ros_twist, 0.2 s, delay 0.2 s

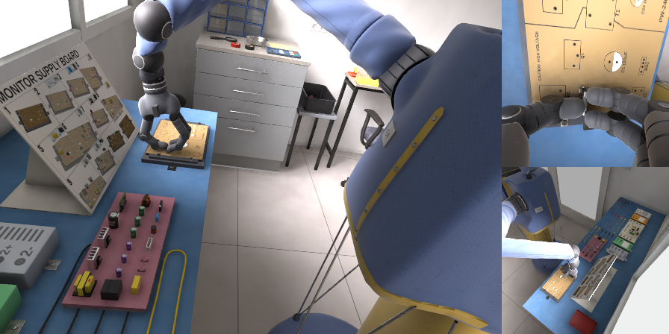R 677 -222 32, -22 -2 -97, -96 -14 22, 0, tips 0 -12 158, 15 10 159, -15 10 159. Camera 427 577 531, 0 -84 -53, -98 -11 17

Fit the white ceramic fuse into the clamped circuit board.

twist: {linear: {x: 0.000, y: 0.001, z: 0.019}, angular: {x: -0.02, y: 0.00, z: 0.02}}
gripper: {position: 0.003}
thumb: {thumb_x: 0.000, thumb_y: 0.000, thumb_z: 0.000}
index: {index_x: 0.000, index_y: 0.000, index_z: 0.000}
middle: {middle_x: 0.000, middle_y: 0.000, middle_z: 0.000}
